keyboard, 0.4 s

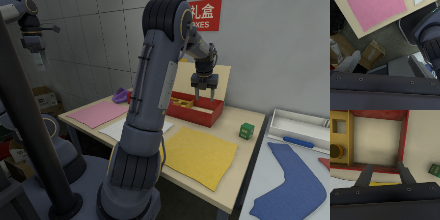R 181 296 732, 14 96 26, 91 -2 -41, 56. L -529 128 729, 0 100 0, 42 0 -91, 110. Base. Camera 433, -1 44 90, 100 3 0

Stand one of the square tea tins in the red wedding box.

R> d70 f2 s57 i2 e12 l1 z3
